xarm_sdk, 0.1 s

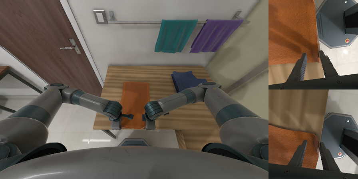R 296 -91 815, -1 0 -100, -100 1 1, 40. L 297 101 816, 0 0 -100, -100 1 0, 40. Base. Head 0 54. Camera 127 0 1483, 58 0 -82, 0 -100 0
right.set_servo_cartesian([295.7, -90.5, 815.3, 179.7, 0.2, -90.7])
right.set_gripper_position(267)
left.set_servo_cartesian([296.7, 101.4, 815.5, 179.9, 0.1, -90.4])
left.set_gripper_position(264)
base.move(0.0, 0.0, 0.0)
head.move(0.1, 54.5)

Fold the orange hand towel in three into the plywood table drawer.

right.set_servo_cartesian([295.7, -90.5, 828.6, 179.1, 0.1, -90.7])
left.set_servo_cartesian([296.9, 101.4, 827.9, 178.8, 0.1, -90.4])
head.move(0.1, 54.4)
